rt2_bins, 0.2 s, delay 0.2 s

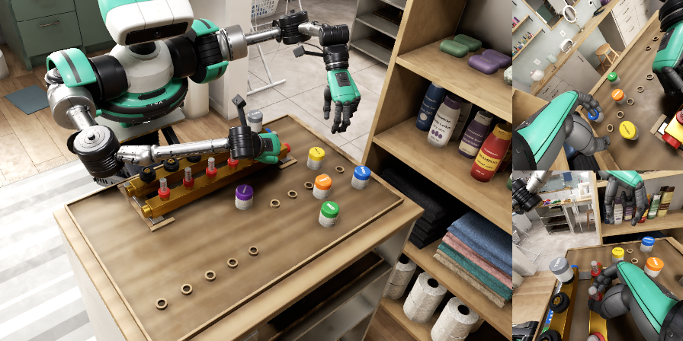R 486 122 953, -65 14 -74, 29 95 -8, 18, tips 16 29 125, 23 61 125, 6 63 126, -10 41 60, -21 40 54. L 575 307 1023, 0 -1 -100, -94 33 0, 47, tips 15 -16 124, 24 -78 125, 6 -78 125, -10 -40 66, -21 -39 59. Base. Camera 1216 -487 1707, -57 49 -66, 60 80 6

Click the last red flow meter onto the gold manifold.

0 128 128 128 128 128 128 184 128 124 128 128 131 128 128 131 128 128 128 128 128 128 128 128 128 128 128 128 128 129 128 128 128 128 128 128 128 128 128 128 128 128 128 128 128 128 128 128
